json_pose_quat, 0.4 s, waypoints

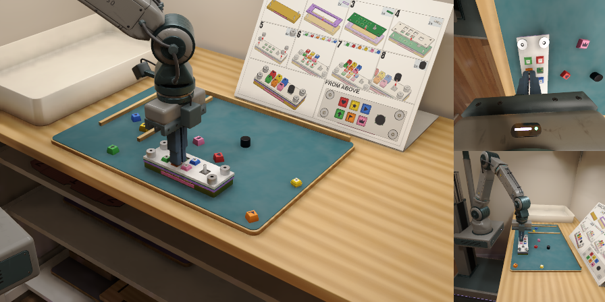R 424 -220 835, -1 1 -100, 99 17 -1, 3. Camera -167 -991 1428, 58 63 -52, 73 -68 0
{"arm": {"position": [0.424, -0.220, 0.835], "rotation": [0.004, -0.644, -0.765, 0.000], "gripper": 0.003}}

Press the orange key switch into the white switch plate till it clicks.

{"arm": {"rotation": [0.005, -0.644, -0.765, 0.002], "gripper": 0.000}}
